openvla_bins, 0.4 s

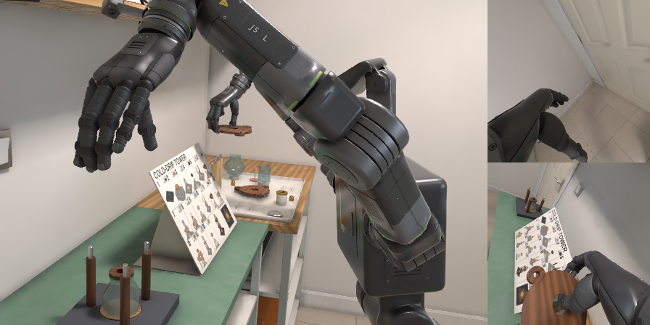R -65 -109 1612, -8 97 23, -79 8 -60, 38, tips 14 19 124, 23 73 125, 6 73 125, -11 43 56, -22 41 51. L -145 -16 594, -6 97 23, 44 -18 88, 96, tips 15 12 123, 21 -106 124, 4 -106 125, -13 -107 122, -28 -104 102. Base. Camera 597, 6 -97 -23

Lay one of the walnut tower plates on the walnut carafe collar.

104 143 57 128 128 128 64 128 128 128 128 128 128 128 128 128 128 128 128 128 128 128 128 128 128 128 128 128 255 128 128 128 128 128 128 128 128 128 128 128 128 128 128 128 128 128 128
